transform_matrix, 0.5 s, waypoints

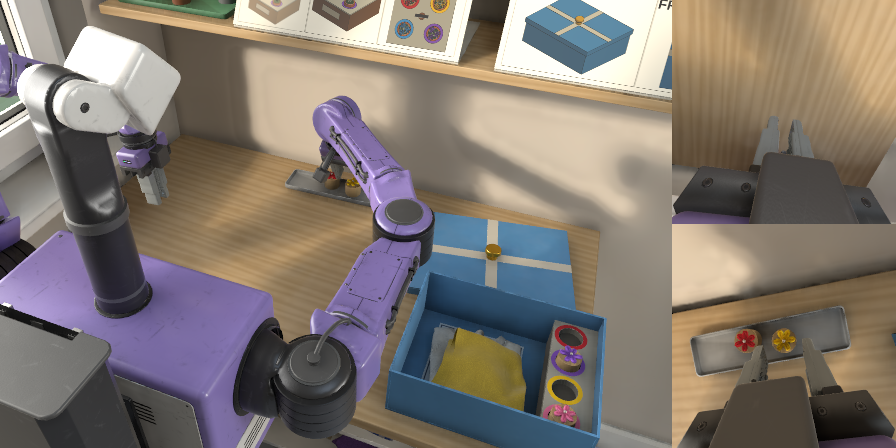R 711 -58 69, 44 0 -90, 0 -100 0, 45. L 438 257 112, 1 -9 -100, -100 0 -1, 16. Base. Camera -329 -423 841, 72 28 -64, 37 -93 1
right matrix: 0.900 0.001 0.436 0.711 0.001 -1.000 -0.001 -0.058 0.436 0.001 -0.900 0.069; gripper: 0.045
left matrix: 0.002 -1.000 0.006 0.438 -0.996 -0.002 -0.089 0.257 0.089 -0.006 -0.996 0.112; gripper: 0.016
base: 0.000 0.000 0.000

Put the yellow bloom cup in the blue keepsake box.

right matrix: 0.899 0.001 0.437 0.728 0.002 -1.000 -0.001 -0.058 0.437 0.002 -0.899 0.036
base: 0.000 0.000 -0.001
